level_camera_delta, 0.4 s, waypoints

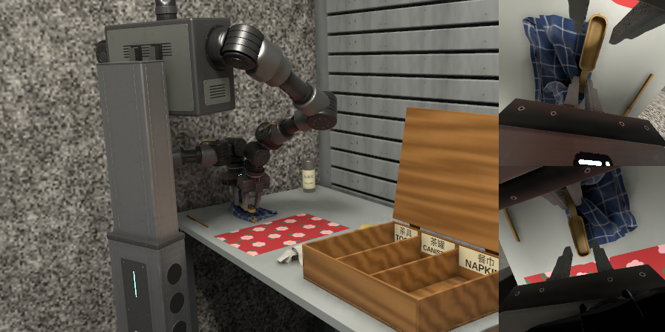R -26 576 2031, -15 96 26, 87 0 50, 38. L -70 580 2105, 3 100 -2, -84 1 -54, 12. Base. Camera 639, -1 21 98, 100 6 0

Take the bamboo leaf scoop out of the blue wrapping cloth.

R497515505500500500500 L500500500499500501490 B500500500
